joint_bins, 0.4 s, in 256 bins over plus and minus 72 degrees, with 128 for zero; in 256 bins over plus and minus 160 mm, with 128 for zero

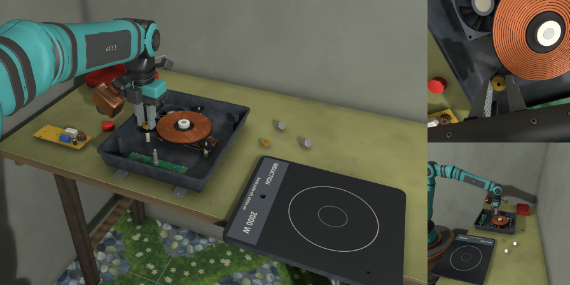R joints -31 12 95 0 73 -167, 670 366 59, 0 -1 -100, 31 -95 1, 23. Base. Camera 175 -365 639, 57 56 -59, 71 -70 1

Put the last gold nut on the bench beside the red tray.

128 128 126 128 130 130 0 128 128 128
